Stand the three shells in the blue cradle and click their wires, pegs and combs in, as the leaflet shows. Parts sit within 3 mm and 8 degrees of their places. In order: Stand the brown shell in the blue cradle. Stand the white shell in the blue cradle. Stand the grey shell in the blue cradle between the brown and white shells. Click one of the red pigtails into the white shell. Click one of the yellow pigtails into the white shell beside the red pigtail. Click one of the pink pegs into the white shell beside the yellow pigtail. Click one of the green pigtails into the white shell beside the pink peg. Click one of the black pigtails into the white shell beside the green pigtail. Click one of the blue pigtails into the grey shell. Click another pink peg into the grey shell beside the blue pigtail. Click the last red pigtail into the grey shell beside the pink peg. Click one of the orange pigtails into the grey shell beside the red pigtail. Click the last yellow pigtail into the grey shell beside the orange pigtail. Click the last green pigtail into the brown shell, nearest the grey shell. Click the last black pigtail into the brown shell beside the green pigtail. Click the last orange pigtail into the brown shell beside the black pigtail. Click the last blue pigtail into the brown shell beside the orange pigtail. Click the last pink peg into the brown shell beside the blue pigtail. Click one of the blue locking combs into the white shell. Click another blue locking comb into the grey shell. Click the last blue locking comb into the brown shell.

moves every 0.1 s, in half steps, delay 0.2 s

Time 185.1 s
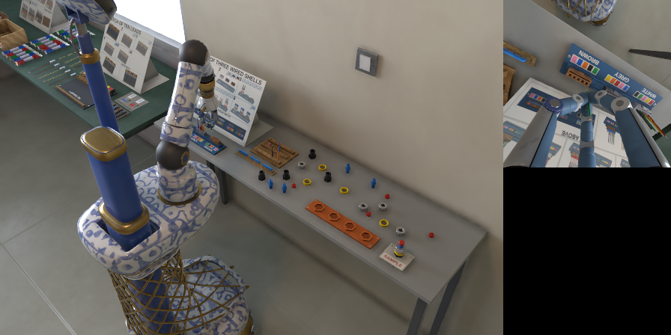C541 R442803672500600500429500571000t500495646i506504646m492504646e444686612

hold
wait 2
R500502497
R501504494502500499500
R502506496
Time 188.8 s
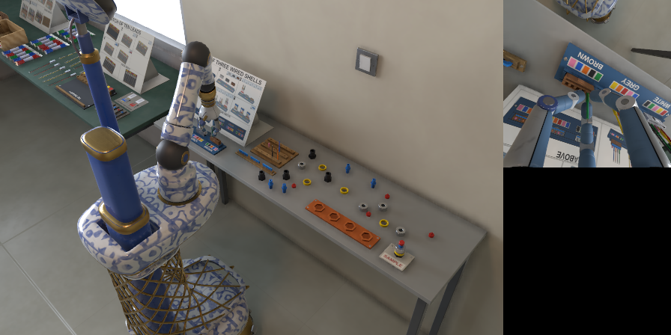C541 R442811672500600501429500571012t500487647i512507646m487507646e444689615

R502446499
R503430498
R525434486497492500500
R550450474497484500500
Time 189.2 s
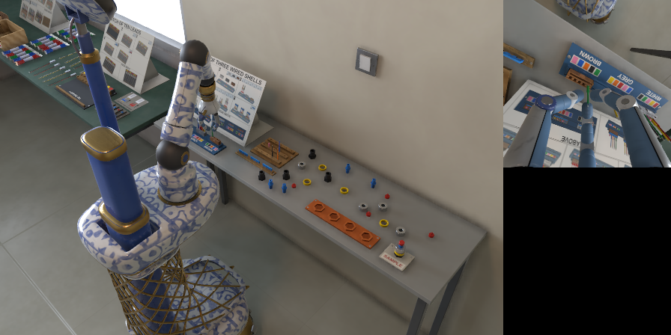C541 R442800671500600501429499571013t500486646i512507646m488507646e443684609

R572474462498478501500
R584492455500474500500
R592498452500472500500
R592500452498472501500
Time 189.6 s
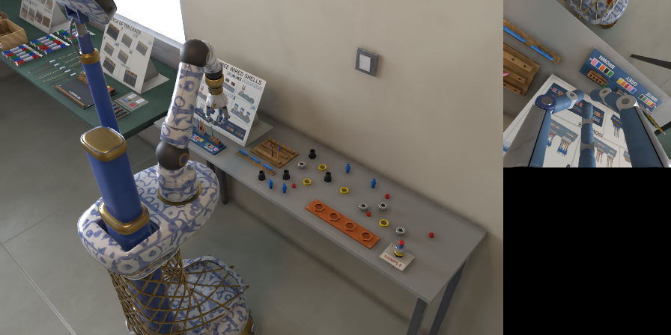C541 R457793664500600501419500559013t500486646i512507646m488507646e447681600

R592500452498472501500
R592500452499470498500
R591500450499470498500
R589500452500472500500
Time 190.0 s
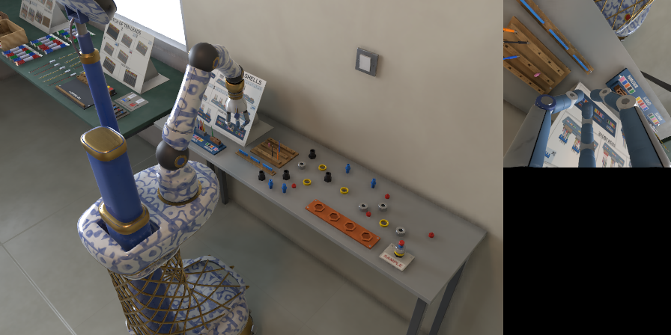C541 R477793654500600500408500540013t500486646i512507646m488507646e455681593

R590500453500472500500
R592500452499472498500
R583508457499474498500
R572514462500476500500
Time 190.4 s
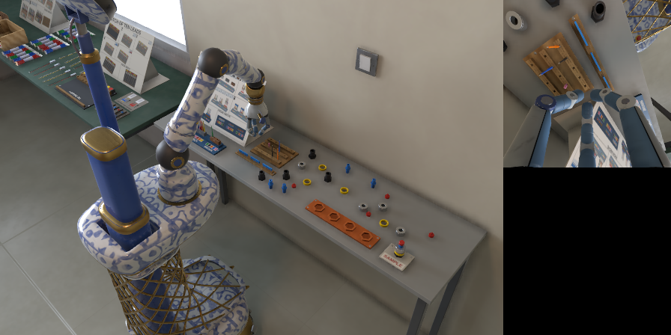C541 R496793643499600500402499520013t500486646i512507646m488507646e463683587

R545522476502486499500
R517526489500496497500
R503518498
hold
